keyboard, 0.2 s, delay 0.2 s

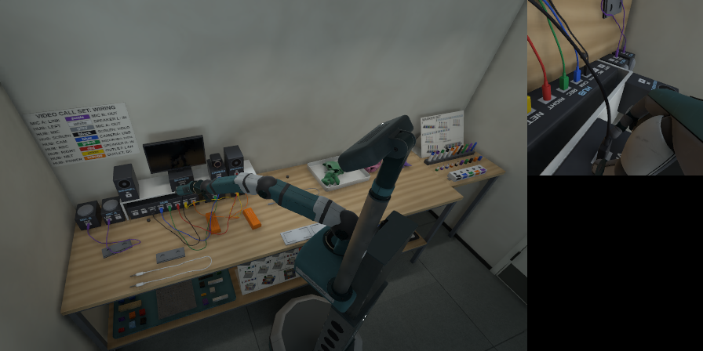R -405 1088 1138, -31 48 82, -92 5 -38, 21, tips 16 22 124, 15 72 125, 6 44 67. Base. Camera 1282, 2 66 75, 100 -3 0

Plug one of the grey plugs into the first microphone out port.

> d5 r17 s18 q1 index 0 -1 0
